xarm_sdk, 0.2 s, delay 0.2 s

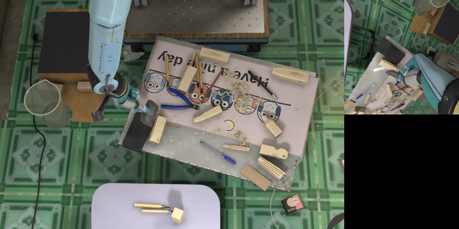R 761 -144 387, 15 77 -63, -31 -57 -76, 0, tips 15 40 125, 16 54 126, 6 43 68, -10 41 61, -21 40 55. Camera 1296 36 1728, -36 -7 -93, -3 100 -6
arm.set_servo_cartesian([761.5, -144.0, 387.3, -129.4, 9.1, -18.2])
arm.set_gripper_position(0)
arm.move_thumb(14.9, 39.7, 125.4)
arm.move_index(16.2, 53.9, 126.2)
arm.move_middle(6.4, 43.4, 68.4)
arm.move_ring(-10.0, 40.8, 61.0)
arm.move_little(-21.4, 40.2, 55.3)

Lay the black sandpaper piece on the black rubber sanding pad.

arm.set_servo_cartesian([783.2, -195.4, 341.0, -120.1, 0.2, -13.2])
arm.move_thumb(15.5, 47.0, 123.2)
arm.move_index(17.5, 46.0, 123.5)
arm.move_middle(6.3, 43.4, 68.7)
arm.move_ring(-10.4, 40.2, 61.3)
arm.move_little(-21.0, 39.3, 55.9)
